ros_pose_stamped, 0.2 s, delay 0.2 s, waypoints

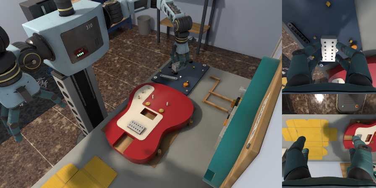R 354 -360 321, 0 0 -100, 0 100 0, 112, tips 19 -66 131, 19 66 131, -19 66 131, -19 -66 131. L 416 341 90, 0 0 -100, 89 -45 0, 32, tips 18 23 130, 19 -24 131, -19 -24 131, -19 24 131. Base. Camera 776 -415 684, -47 53 -71, 80 60 -7
right_pose: {position: {x: 0.3539, y: -0.3596, z: 0.3212}, orientation: {x: 0.000, y: -1.000, z: 0.000, w: 0.001}}
right_gripper: {position: 0.1117}
right_thumb: {thumb_x: 0.0186, thumb_y: -0.0659, thumb_z: 0.1311}
right_index: {index_x: 0.0186, index_y: 0.0658, index_z: 0.1312}
right_middle: {middle_x: -0.0186, middle_y: 0.0657, middle_z: 0.1312}
right_ring: {ring_x: -0.0186, ring_y: -0.0658, ring_z: 0.1312}
left_pose: {position: {x: 0.4165, y: 0.3412, z: 0.0897}, orientation: {x: -0.851, y: -0.525, z: -0.001, w: 0.001}}
left_gripper: {position: 0.0316}
left_thumb: {thumb_x: 0.0184, thumb_y: 0.0234, thumb_z: 0.1302}
left_index: {index_x: 0.0186, index_y: -0.0244, index_z: 0.1309}
left_middle: {middle_x: -0.0186, middle_y: -0.0243, middle_z: 0.1308}
left_ring: {ring_x: -0.0186, ring_y: 0.0236, ring_z: 0.1306}
base: {forward: 0.0000, left: 0.0000, turn_left: 0.000}

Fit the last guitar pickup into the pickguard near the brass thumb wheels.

right_pose: {position: {x: 0.3539, y: -0.3604, z: 0.3210}, orientation: {x: 0.000, y: -1.000, z: 0.000, w: 0.000}}
right_thumb: {thumb_x: 0.0186, thumb_y: -0.0658, thumb_z: 0.1312}
right_index: {index_x: 0.0186, index_y: 0.0657, index_z: 0.1312}
right_ring: {ring_x: -0.0186, ring_y: -0.0657, ring_z: 0.1312}
left_pose: {position: {x: 0.4312, y: 0.2047, z: 0.1083}, orientation: {x: -0.943, y: -0.333, z: -0.001, w: 0.000}}
left_gripper: {position: 0.0171}
left_thumb: {thumb_x: 0.0184, thumb_y: 0.0035, thumb_z: 0.1229}
left_index: {index_x: 0.0186, index_y: 0.0069, index_z: 0.1172}
left_middle: {middle_x: -0.0186, middle_y: 0.0071, middle_z: 0.1171}
left_ring: {ring_x: -0.0186, ring_y: -0.0073, ring_z: 0.1169}
base: {forward: 0.0007, left: 0.0000, turn_left: 0.000}
